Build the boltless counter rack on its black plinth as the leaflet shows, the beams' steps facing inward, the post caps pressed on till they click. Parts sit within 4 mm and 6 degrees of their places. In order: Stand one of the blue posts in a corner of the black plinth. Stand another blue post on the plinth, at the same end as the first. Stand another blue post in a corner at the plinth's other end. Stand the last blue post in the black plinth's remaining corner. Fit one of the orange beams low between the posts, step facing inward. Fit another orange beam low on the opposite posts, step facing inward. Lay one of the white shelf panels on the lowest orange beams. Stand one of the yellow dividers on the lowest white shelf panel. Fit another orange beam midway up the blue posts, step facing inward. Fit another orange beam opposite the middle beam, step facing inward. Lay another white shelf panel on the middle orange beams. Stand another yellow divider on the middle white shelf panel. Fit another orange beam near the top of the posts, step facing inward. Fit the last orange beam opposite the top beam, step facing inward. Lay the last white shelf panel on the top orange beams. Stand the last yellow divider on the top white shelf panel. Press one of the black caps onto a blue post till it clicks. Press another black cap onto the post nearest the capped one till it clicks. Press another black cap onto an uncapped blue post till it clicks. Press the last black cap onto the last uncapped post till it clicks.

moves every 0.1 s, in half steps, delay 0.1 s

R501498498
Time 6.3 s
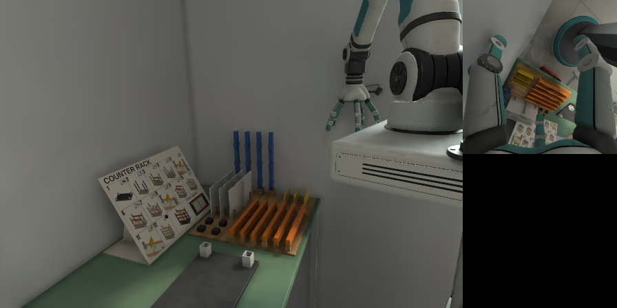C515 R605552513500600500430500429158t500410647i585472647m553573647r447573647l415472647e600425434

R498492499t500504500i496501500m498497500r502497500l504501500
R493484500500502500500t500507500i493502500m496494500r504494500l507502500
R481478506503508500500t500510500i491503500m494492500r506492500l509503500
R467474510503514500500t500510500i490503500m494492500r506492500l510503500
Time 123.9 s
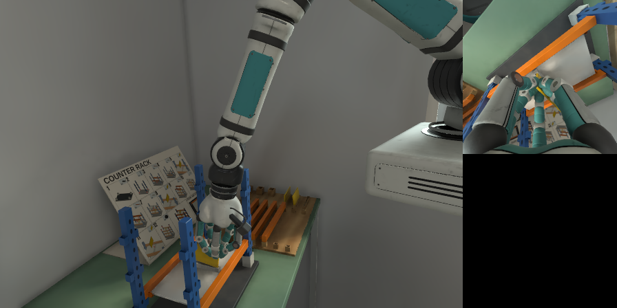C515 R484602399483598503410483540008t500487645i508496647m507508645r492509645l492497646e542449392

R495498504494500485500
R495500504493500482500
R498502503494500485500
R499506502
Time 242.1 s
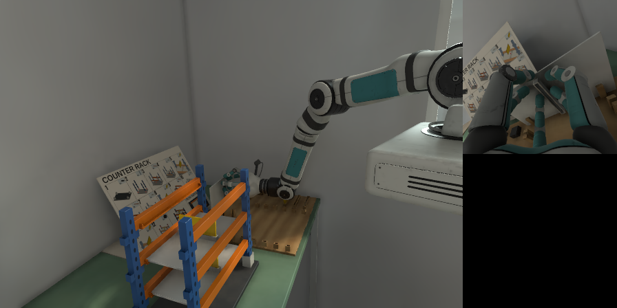C515 R487610532408502540502600499038t500473646i525492647m516522647r484522646l474492646e569520461

Rt500505500i495502500m497496500r502496500l504501500
Rt500505500i495502500m497496500r502496500l504501500
Ri495501500m497496500r503496500l504502500
Rt500505500i494501500m497495500r503496500l504502500
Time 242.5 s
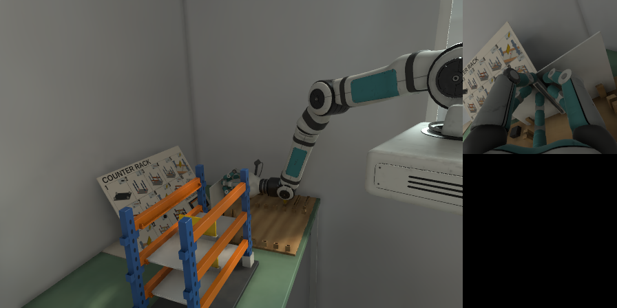C515 R487610532408502540502600499028t500479646i520494647m513518647r487518647l478493646e569520461

Rt500499500i494502500m499499500r501500500l505502500
R503498500i494502499l505501500
Rt500499499i494502499r500501499l505501500
Ri494502500l505501500
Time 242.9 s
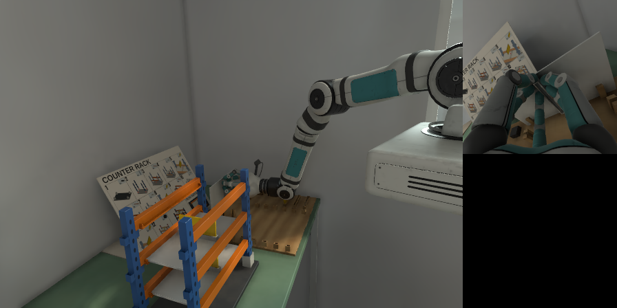C515 R487609532408502540502600499025t500479647i514495647m512515647r487516647l483495647e569520461

Rl505502500
Ri500500499l505502500
Rt500504499i493502496m495494497r504496498l506502497
Rt500511495i483505489m489486491r511487492l516505489
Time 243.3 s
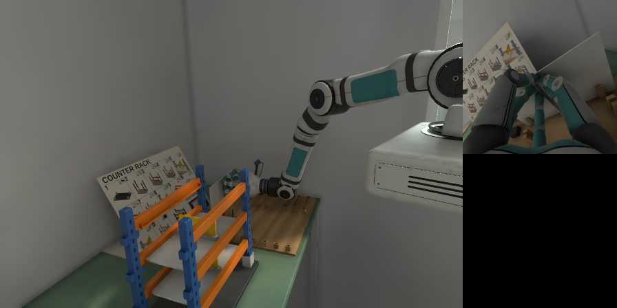C515 R487609532408502540502600499026t500479646i511497648m512516647r486517647l487496648e569520461

Rt500513493i479507486m487483488r513484489l519506486
Rt500512493i479506486l520506486
Rt500513493i477506483m487487488r513489490l522505484
Rt500514492i474506481m485485487r515488489l525505482
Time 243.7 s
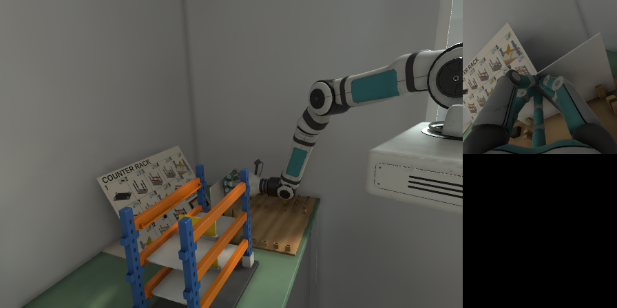C515 R487609532408502540501600499015t500484645i509498646m510510645r488510644l489498646e569520461

Rt500514491m485485486r516487488l526504481
Rr516488488
R502486497l525503482
R502462497
R500430500t500513492i474504480m484486486l525502482
R501410498
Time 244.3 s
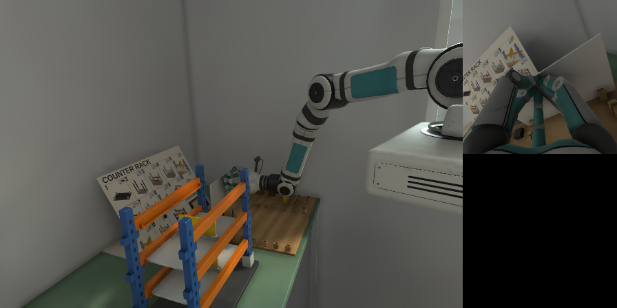C515 R488604532408502540502600499014t500484644i509499646m510510645r488510644l489498646e568516462

R502404481502492497500i473504480r517489488l525501482
R499410449506476489500
R499420422509462482500
R498428406513454480500i473503480m483487486r518490488l525500482
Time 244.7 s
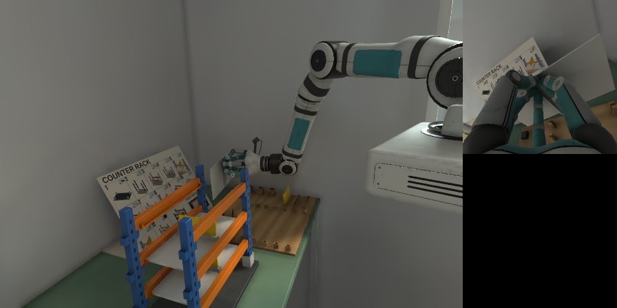C515 R487585524405507529508600502014t500484644i509498646m510510645r488510644l489498646e569495462

R497434398516450479500
R497438395518446479500i473502480l526499483
R497438395523442480500
R497440395527440480500
